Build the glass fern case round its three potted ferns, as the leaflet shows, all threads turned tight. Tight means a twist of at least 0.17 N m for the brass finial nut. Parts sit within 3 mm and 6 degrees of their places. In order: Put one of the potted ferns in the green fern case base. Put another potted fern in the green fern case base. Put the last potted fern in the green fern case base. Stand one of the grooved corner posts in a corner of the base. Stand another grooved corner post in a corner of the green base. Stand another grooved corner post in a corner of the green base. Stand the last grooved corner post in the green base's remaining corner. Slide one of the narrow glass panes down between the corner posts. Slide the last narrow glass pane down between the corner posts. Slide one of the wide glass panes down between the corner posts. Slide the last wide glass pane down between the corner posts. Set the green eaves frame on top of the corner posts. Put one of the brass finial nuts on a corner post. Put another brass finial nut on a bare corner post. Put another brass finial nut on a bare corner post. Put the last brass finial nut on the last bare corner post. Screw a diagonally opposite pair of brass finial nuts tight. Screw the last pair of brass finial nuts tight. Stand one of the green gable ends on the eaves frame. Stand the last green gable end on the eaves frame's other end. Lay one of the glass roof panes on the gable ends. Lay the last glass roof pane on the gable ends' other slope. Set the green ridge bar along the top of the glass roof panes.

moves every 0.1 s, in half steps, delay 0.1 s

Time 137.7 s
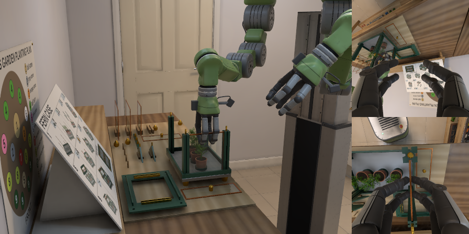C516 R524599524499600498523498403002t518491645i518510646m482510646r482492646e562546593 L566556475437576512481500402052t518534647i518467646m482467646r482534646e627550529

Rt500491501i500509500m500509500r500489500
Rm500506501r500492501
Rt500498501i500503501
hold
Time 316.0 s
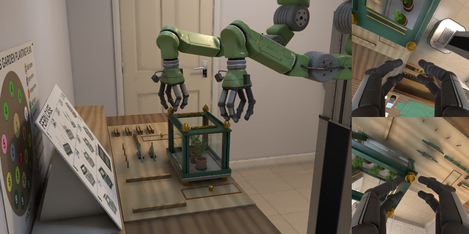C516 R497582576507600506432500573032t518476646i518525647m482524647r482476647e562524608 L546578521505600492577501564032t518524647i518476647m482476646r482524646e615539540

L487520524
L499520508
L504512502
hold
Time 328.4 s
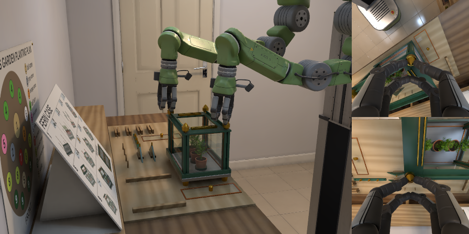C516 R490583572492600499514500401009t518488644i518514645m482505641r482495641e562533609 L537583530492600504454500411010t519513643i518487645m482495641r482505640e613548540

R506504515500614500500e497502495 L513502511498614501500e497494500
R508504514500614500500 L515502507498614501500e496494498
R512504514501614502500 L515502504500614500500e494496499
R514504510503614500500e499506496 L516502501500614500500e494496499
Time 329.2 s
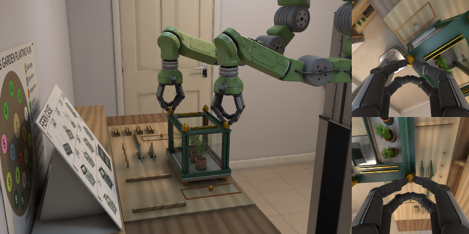C516 R494583577499600509400500493009t517488644i518514646m482505641r482495641e561536607 L543583531505600507415500552010t519512643i518487645m482495641r482505640e613544540

R503504500
hold
Re488524494 L498502501
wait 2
Rt501524486i500462474 Lr500475484
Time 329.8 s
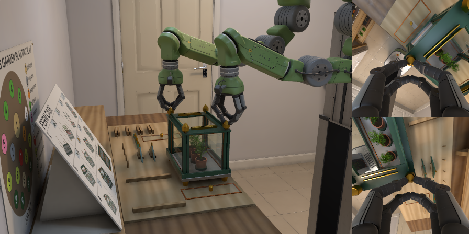C516 R494583577499600509400499499009t517488644i518514646m482505641r482495641e561537608 L544583531505600507418500557010t519512643i518486645m482495641r482505640e613544540

R500502500502498499500t501517491i500471483m500481489r500519489 L498500501500498500500t500485493i500528484m500517491r500483491
R500502500502494499500t501502499i500490495m500501500r500499500 L498500501500494500500t500498500i500509496m500499501r500501501
R498502501502486499500t501492503i500506501m500515505r500485505 L497500502501486502500t500508503i500494501m500485505r500515505
R497502500499470498500t501490503i500509501m500516505r500484505 L495500503501468502500t500510503i500492501m500484505r500516505
R494502499499450498500t500490503i500510502 L493500505501448502500t500510503i500491502
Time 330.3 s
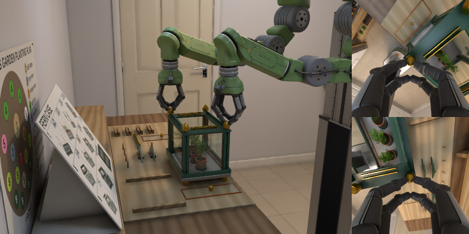C516 R493583577499600509400500491015t518484645i518515645m482512644r482488644e561536607 L543583531504600507413500550016t518516645i518485645m482488644r482512644e613544540

R492500499500422500500t500493501 L493500505501424502500t500504501i500492502
R491496494501400502500t500498500i500502500 L491498504500402500500t500500501i500497501
R494496492500392500500t500502499i500499500 L488498501500392500500t500499500i500501500e499498498
R495496489500392500500 L487496499501392502500e496510498
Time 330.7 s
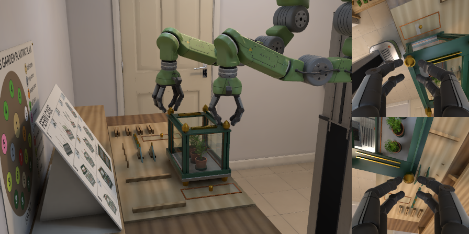C516 R491584576494600507425500434030t518476647i518523647m482521647r482479647e562535608 L540584532499600508400500490030t518522647i518477647m482479646r482521646e614543540

R495500489500390500500 L488498496501390502500e496512498
R498500487500390500500t500501500e498496501 L490500493500390500500e497504500
R502498486500390500500e498502501 L490500490500392500500e498502501
R505498487500390500500 L494498487501390502500e497506500
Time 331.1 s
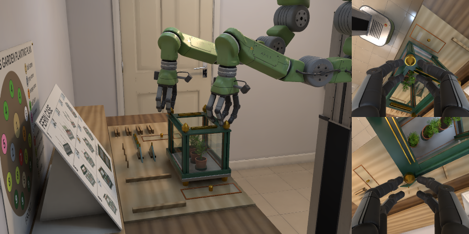C516 R489584573491600501497501400027t518478646i518521647m482521647r482479647e562535608 L537584530493600505440500420028t518522647i518478647m482479646r482521646e614545540

R508498487500390500500e498496501 L498498487501390502500e497504500
R512498489500390500500e497500500 L502498486500390500500e496502501
R516498491499390498500e497504500 L505500487500390500500e496500501
R515498494499392498500e493500500 L505498487500390500500e494498499
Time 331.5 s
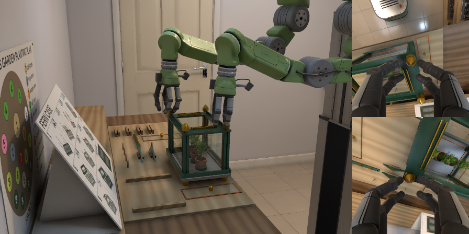C516 R491584570493600495564501423027t518479646i518521647m482521647r482479647e562535609 L536584527491600499508500400028t518522647i518478647m482479646r482521646e614545540

R517500496500390500500 L509498489500390500500e493500500
R519500499500390500500e498490501 L512498489501392502500e494500499
R520498503500390500500e497498500 L516500491501392502500e496494501
R519498506500390500500e494502499 L518500494500390500500e494492499
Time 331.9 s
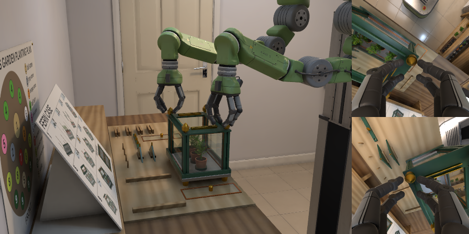C516 R494584568501600492600500506027t518479646i518521647m482521647r482479647e562534609 L538584524494600493584501446028t518522647i518478647m482479646r482521646e614545541

R519496509500390500500 L518498497500390500500
R515498511502390499500e498488501 L517498500500388500500e493490497
R512498514500390500500e495494496 L518500504502390499500e492498499
R510498515499390498500e494500499 L517498507501390502500e493494497
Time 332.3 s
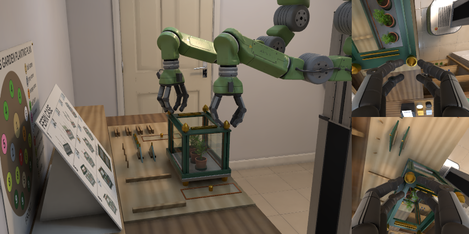C516 R497584570506600495571500570027t518479646i518521647m482521647r482479647e562533609 L541584523501600491599501516028t518522647i518478647m482479646r482521646e614543541

R507496517502390499500e493500497 L514498510500390500500e496488498
R506498518502388499500e494500495 L514500512500390500500e494490499
R501498519500390500500e495500496 L510498515500390500500e496490498
R498498518500392500500e497502500 L509498516501392502500e496492498
